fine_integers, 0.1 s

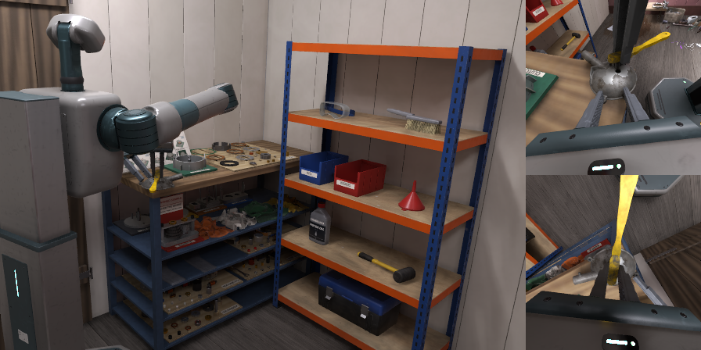R 547 141 923, 17 17 -97, -59 80 4, 21. L 567 236 890, 9 -74 -67, -99 -13 1, 47. Base. Camera -822 -1152 1470, 84 47 -28, 50 -86 4
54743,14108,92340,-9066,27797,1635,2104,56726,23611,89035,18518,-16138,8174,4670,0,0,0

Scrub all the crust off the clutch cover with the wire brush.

55474,13898,92630,-11116,26684,1740,32,56523,23643,88027,18608,-16359,8063,4656,1,2,-1
